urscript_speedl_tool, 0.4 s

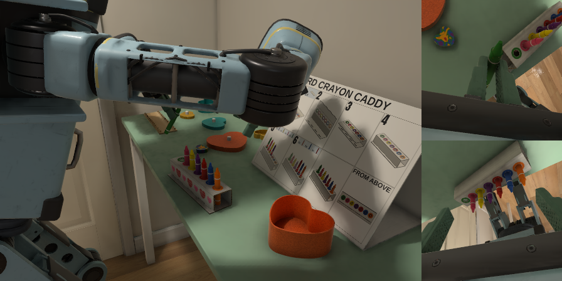R 73 307 772, -47 88 -5, 11 1 -99, 110. L -120 350 952, 51 79 -34, -31 -20 -93, 13. Base. Camera 500, -1 42 91, 100 2 0

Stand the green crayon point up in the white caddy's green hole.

speedl(in_tool([0.000, 0.000, 0.000, 0.00, 0.00, 0.00]), a=5) # right
rq_move(0) # right
speedl(in_tool([0.019, 0.102, 0.065, -0.16, 0.55, 0.44]), a=5) # left
rq_move(234) # left
set_base([0.000, 0.000, 0.000])
